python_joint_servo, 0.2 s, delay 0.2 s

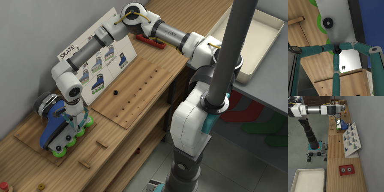R joints 93 7 -117 79 -82 65 -63, 496 90 98, 1 0 -100, 67 -74 1, 16, tips 0 -12 198, 13 8 199, -13 9 198. Torso joints 446. Base. Camera -178 689 1487, 30 -52 -80, -84 -55 4
arm.servo_j([1.620, 0.126, -2.036, 1.374, -1.440, 1.129, -1.098])
arm.gripper.move(0.016)
arm.move_thumb(0.000, -0.012, 0.198)
arm.move_index(0.013, 0.008, 0.199)
arm.move_middle(-0.013, 0.009, 0.198)
torso.move(0.446)
base.move(0.000, 0.000, 0.000)

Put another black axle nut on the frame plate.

arm.servo_j([1.658, 0.111, -2.081, 1.367, -1.378, 1.102, -0.029])
arm.gripper.move(0.001)
arm.move_thumb(0.001, -0.004, 0.196)
arm.move_index(-0.001, 0.001, 0.193)
arm.move_middle(-0.001, 0.002, 0.194)
torso.move(0.441)
